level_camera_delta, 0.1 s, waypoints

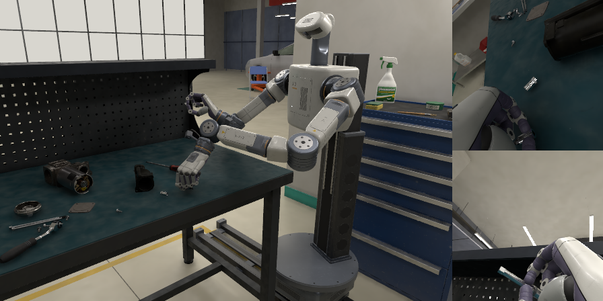R -168 227 1371, -100 7 -6, -8 -97 24, 0, tips 19 38 106, 19 53 108, 7 45 63, -10 43 56, -22 42 51. L -130 479 1074, 0 100 0, 67 0 74, 0, tips 18 -35 106, 19 -56 108, 6 -45 63, -11 -44 55, -23 -42 50. Base. Camera 1283, 0 30 96, 100 0 0

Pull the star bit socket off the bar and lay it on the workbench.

R500500500500500500500t501514493i503485489m500500500r500500500l501499501 L501501500500500500499t501491495i502510494m500500500r500500500l500500500 B500500500
